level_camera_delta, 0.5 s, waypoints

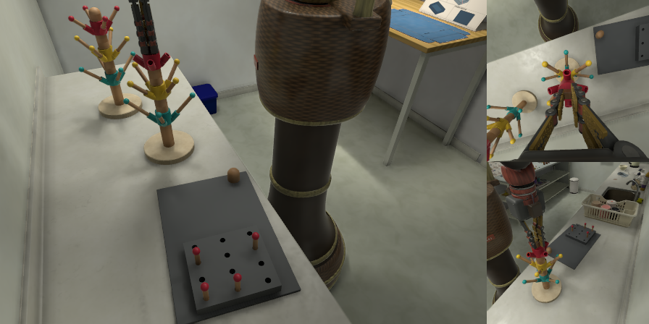R -252 341 883, 0 100 -1, 14 -1 -99, 14. Base. Camera 697, 0 65 76, 100 1 0

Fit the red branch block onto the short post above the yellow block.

R507521502500500498486 B500500500
